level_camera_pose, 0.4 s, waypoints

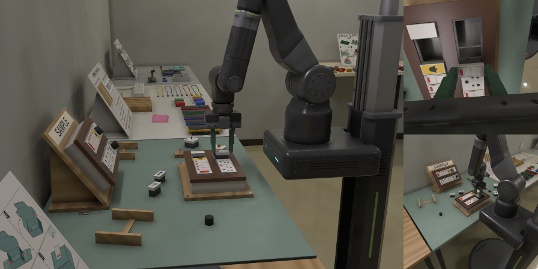R 63 447 1330, 0 100 0, 99 0 12, 44. Base. Camera 544, 0 29 96, 100 1 0
R516612582500600500599500512044 B500500500

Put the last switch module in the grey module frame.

R516614582500600500599500511034
